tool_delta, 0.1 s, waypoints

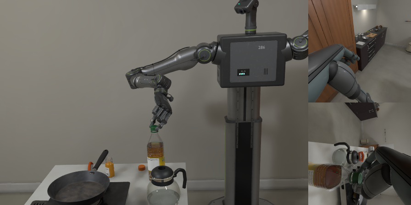R -26 529 1471, -54 76 -35, 53 -1 -85, 15, tips 16 34 147, 17 81 148, 8 54 74, -12 51 67, -26 50 60. L 931 122 1495, -27 84 -47, -73 15 67, 114, tips 18 13 147, 25 -124 148, 5 -124 149, -15 -125 145, -33 -123 122. Camera 1656, -1 27 96, 100 6 0

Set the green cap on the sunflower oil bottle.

R501501504519500522485t505531488i506469489m500499501r500499500l501498501 L501499501
